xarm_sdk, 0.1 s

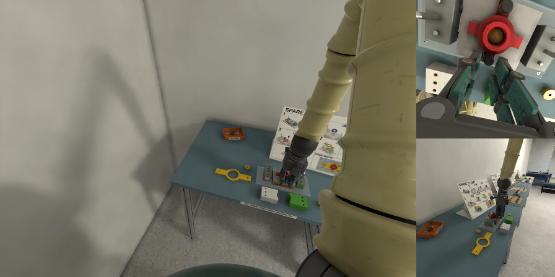R 423 -548 71, 0 0 -100, -65 -76 0, 24. Base. Camera 130 -35 698, 71 -30 -63, -39 -92 0
arm.set_servo_cartesian([422.7, -548.0, 70.7, -179.9, -0.2, -40.7])
arm.set_gripper_position(178)
base.move(0.0, 0.0, 0.0)

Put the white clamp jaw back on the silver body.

arm.set_servo_cartesian([423.2, -547.5, 85.3, -179.9, -0.2, -40.7])
base.move(-0.1, 0.0, 0.0)
